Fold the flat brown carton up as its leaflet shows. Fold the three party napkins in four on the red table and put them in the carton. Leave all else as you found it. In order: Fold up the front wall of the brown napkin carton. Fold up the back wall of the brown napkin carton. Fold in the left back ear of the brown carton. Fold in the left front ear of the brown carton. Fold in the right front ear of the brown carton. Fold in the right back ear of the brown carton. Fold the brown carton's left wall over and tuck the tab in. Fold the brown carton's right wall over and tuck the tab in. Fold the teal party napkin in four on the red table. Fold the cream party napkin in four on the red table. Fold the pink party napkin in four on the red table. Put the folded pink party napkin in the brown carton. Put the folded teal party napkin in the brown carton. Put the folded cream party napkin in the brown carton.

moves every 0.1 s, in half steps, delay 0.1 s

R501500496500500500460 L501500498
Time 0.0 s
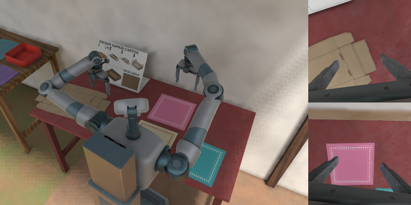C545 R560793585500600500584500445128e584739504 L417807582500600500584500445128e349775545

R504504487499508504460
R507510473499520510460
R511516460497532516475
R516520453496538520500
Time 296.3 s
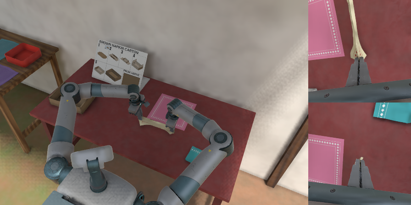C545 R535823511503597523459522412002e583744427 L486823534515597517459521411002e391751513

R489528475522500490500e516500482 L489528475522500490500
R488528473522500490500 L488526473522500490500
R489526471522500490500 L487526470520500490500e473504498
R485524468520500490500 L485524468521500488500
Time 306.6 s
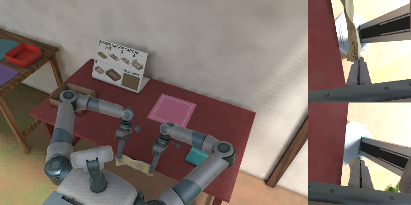C545 R504835445468579447467439428002e588764426 L456835467481579441467439428002e386766514

hold
hold
hold
hold
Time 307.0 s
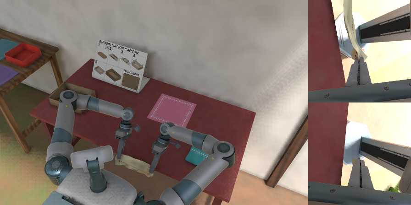C545 R504835445468579447467439428002e588764426 L456835467481579441467439428002e386766514

hold
R504504508 L504504508
R509506518e494496506 L509506518
R515508530 L515508530
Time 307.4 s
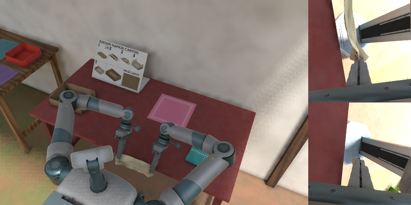C545 R504835446468579448467439428002e588764427 L457835469481579441467439428002e387767514

R518508540 L518508540e520502502
R521508545 L521506545e520498502
R523506545500500500500 L520506547e525494502
R523506545 L520504547e525498502
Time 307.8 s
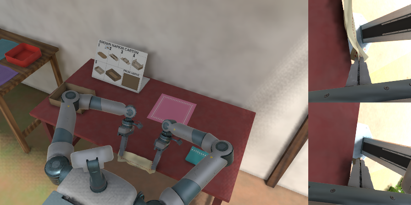C545 R508836454468579447467439428002e586764429 L460836476481578441467438429002e390767515

R525504546 L522504547
R524502548 L522502547
R522502547 L522502549
R522502547 L522502549
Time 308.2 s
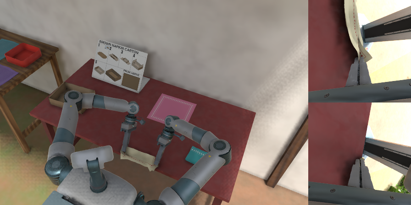C545 R512836462468579447467438429002e584765431 L463837484481579441467438428002e393767515

R522502547 L522500547
R525502546 L520500547
R523500545 L520500547e534500501
R523500545 L520502547e540496501
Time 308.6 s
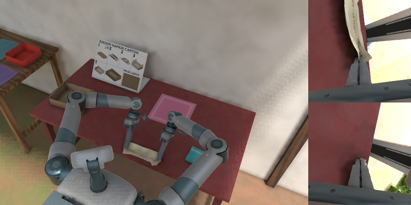C545 R516836469468578447467438429002e581766434 L467836492481578441467438428002e398768515

R523500545 L520502547
R519502538 L518502540
R515502530 L513502530
hold
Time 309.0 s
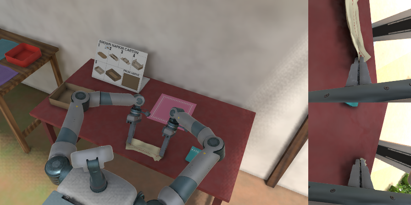C545 R519836476468579447467438429002e578767437 L470837499481578441467438428002e403768515

L504500508
hold
hold
hold
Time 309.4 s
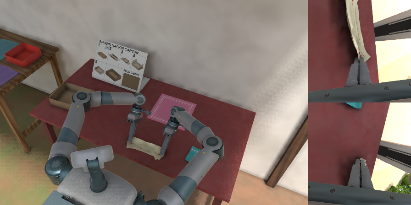C545 R519836477468579447467439428002e577767437 L471837500481579441467439428002e404768515

hold
R500500500
R504500508 L503502505
R508500515 L506502515
R508502520 L508500520
R509502518 L510500520
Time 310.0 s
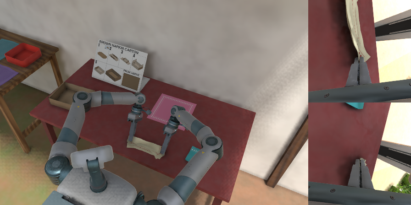C545 R520836480468579447467439428002e576767438 L472837502481579441467438428002e405769515

R508500513 L508498513
R506498508500500500514 L504498508500500500514
L501498503
hold
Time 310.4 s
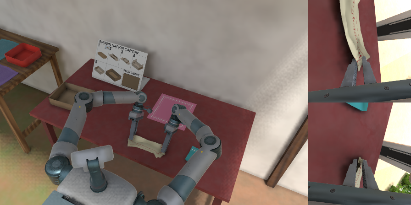C545 R522836482468579447467438429016e575768440 L473836504481578441467438428016e407769515

R500500500
R500500500 L500500500
R501498504 L503498503
R503496509 L505496510
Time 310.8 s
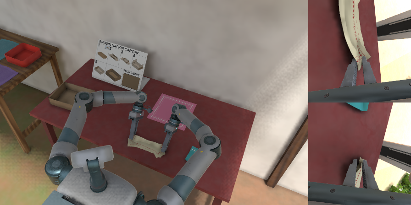C545 R522836482468579447467438429016e575768440 L473836505481578441467438429016e407769515

R508492520503500499500 L510492520503500499500
R514486528505500497503 L514488528505500497503
R519480538510500495500 L517480537512500496500
R522474541517500493503 L520474542517500493505
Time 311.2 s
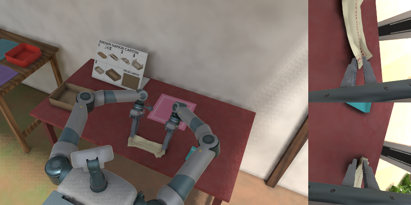C545 R523834486469580449466440427019e573766441 L475834509482580443466440427019e409768515

R522466543525500489500 L521466545525500489500
R520460542530500487508 L520460542530500487508
R515452532535500484500 L515452532535500484500
R508448520537500483514 L508448520537500483514e460436493
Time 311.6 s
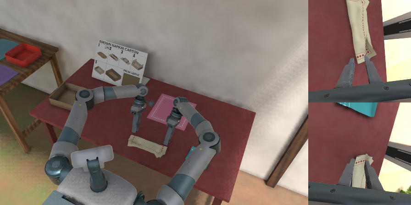C545 R527828494474589461463454419030e574759440 L478828516487589456463454419030e408761514

R502446501540500482500 L500446500540500482500e444436492
R494450485540500482512 L495448484540500482512e434438489
R487456468540500482500e538430441 L487456468540500482500e426446488
R482468460537500483506 L482468460537500483506e427452486
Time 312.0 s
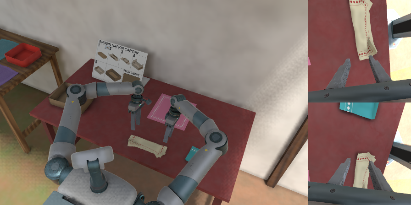C545 R527819493485597482459477412056e580749431 L478820515497597477459477411056e397751513

R482482458537500483500 L482482458535500482500
R484492465532500485500 L485490463531500483500
R489498475524500491500 L489498475523500489500
hold
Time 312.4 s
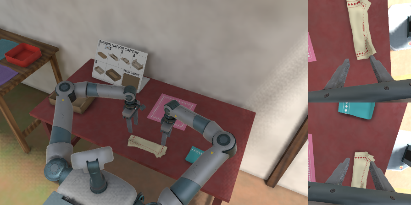C545 R524817487493600501458498409062e585741423 L475817510506600496458498409062e386746511

L497502495
hold
hold
hold
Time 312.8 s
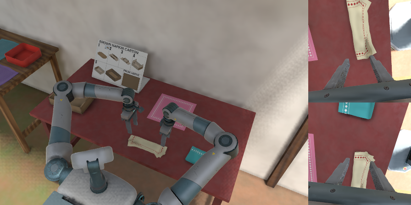C545 R524817487494600503458500409062e585741422 L475817509506600497458500409062e386745510

hold
R497506497499504497497 L501506498499498502488
R495512496499506497500 L503512499501494503500
R492520493499510497500 L503522497501488504500
R490526492497512497500 L504528495501486504500
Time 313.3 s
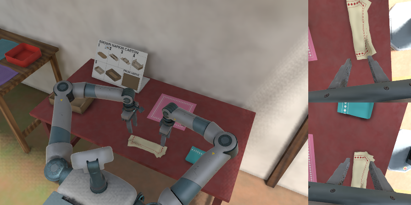C545 R523818486495600503456500410059e585741423 L475818509506600497460500408050e387746511

R489530490497514495500 L502532494501484504500
R490534491497514495500 L502534494503484505500
R490536491497514495500 L502534494503484505500
R493536489497514495500 L502536494503484505500
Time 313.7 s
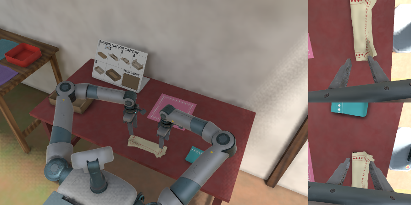C545 R522822485497600502449500414059e583742425 L475823509503600498468500405050e389747511

R493536489497514495500 L501536496503484505500
R495536490497514495500 L499538496501486504500
R494540492e492508512 L495538490501490503500e511510504
R496540492 L490540484e501510503
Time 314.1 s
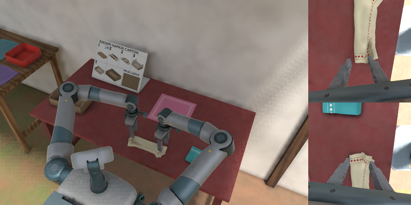C545 R521828484500600500443500418059e581743428 L476829508500600500477500403050e392749512

R498542493 L488540479
R498542493 L489540477
R497536495 L490534480
R499528496 L492526485
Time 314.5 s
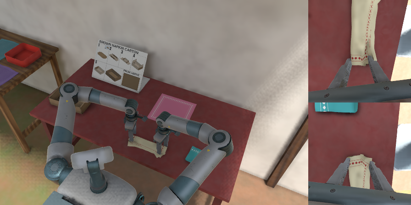C545 R520835483500600500442500419059e581746429 L474835505500600500478500402050e391752513

R499516497 L495516490
hold
hold
R501502498
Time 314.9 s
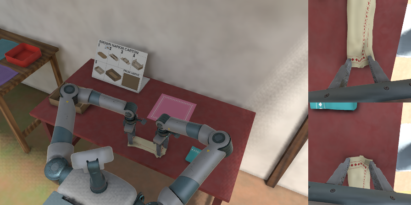C545 R520837483500600500442500419059e581747429 L473838504500600500478500402050e391753513

hold
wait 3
R499504497 L499504497
R499506497 L501508498
R499508497 L501510498
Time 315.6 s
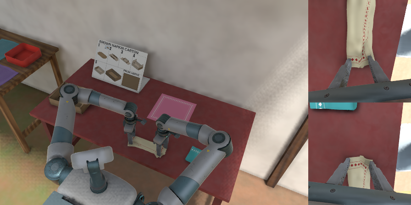C545 R520838483500600500442500419059e581748429 L473838504500600500478500402050e391753513

R501508498 L501510498
R501508498 L499510497
R501510498 L499510497
R499510497 L499510497
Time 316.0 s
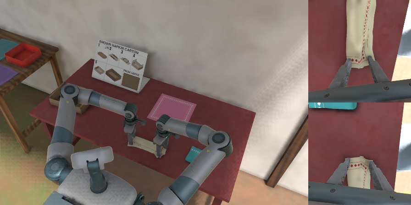C545 R520839483500600500442500419059e581748429 L473839504500600500478500402050e391754513

R501512498
hold
hold
hold
R499510497500498500503 L498508499500502500503
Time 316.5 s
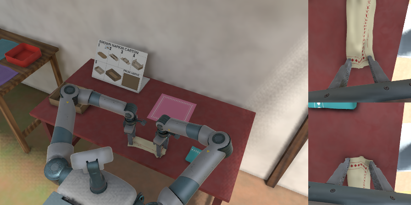C545 R520839483500600500442500419059e582749430 L473839504500600500478500402050e391754513

R499506496500496500500 L496506499500504500500
R500504494500492500504 L494504498499506502506
R500506494500492500500 L492506497499508502500
R503506492500490500500 L493506496500510500504
